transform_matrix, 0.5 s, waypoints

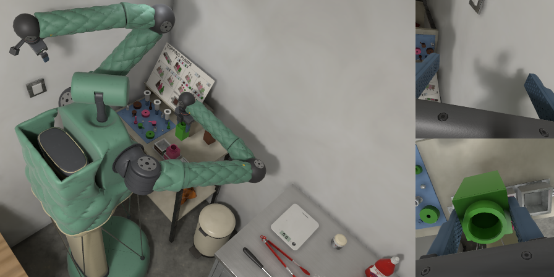R 560 23 204, 1 0 -100, 4 -100 0, 56. L 8 364 749, 23 51 -83, -12 86 50, 110. Base. Camera -418 -879 1713, 52 38 -76, 72 -68 15
right matrix: 0.999 0.040 0.008 0.560 0.040 -0.999 -0.001 0.023 0.007 0.002 -1.000 0.204; gripper: 0.056
left matrix: -0.965 -0.120 0.232 0.008 0.016 0.859 0.511 0.364 -0.260 0.497 -0.828 0.749; gripper: 0.110
base: 0.000 0.000 0.000

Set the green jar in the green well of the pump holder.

right matrix: 1.000 0.010 0.000 0.492 0.010 -1.000 -0.001 -0.070 0.000 0.001 -1.000 0.212; gripper: 0.051
left matrix: -0.965 -0.120 0.232 0.007 0.016 0.859 0.511 0.362 -0.260 0.497 -0.828 0.749
base: 0.000 0.000 0.001
